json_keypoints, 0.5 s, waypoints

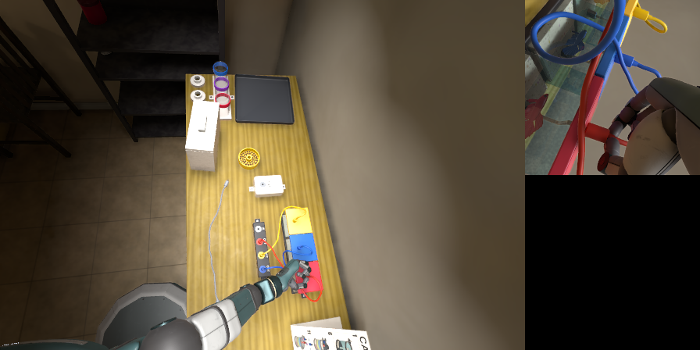R 272 -672 929, -29 -88 -38, 93 -36 13, 0, tips 16 38 105, 19 53 108, 6 45 62. Base. Camera 270 -382 1818, 39 -14 -91, -4 -99 14
{"arm": {"points": [306.0, -566.5, 973.8, 262.4, -668.8, 927.4, 280.9, -675.9, 930.0], "thumb": [15.8, 37.6, 105.4], "index": [19.0, 52.9, 107.6], "middle": [6.4, 45.3, 62.3]}, "base": [0.0, 0.0, 0.000]}

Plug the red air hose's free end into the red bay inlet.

{"arm": {"points": [306.3, -565.7, 965.5, 262.2, -667.4, 918.5, 280.8, -674.6, 920.9], "thumb": [19.9, 54.7, 95.1], "index": [23.0, 36.7, 96.6]}}
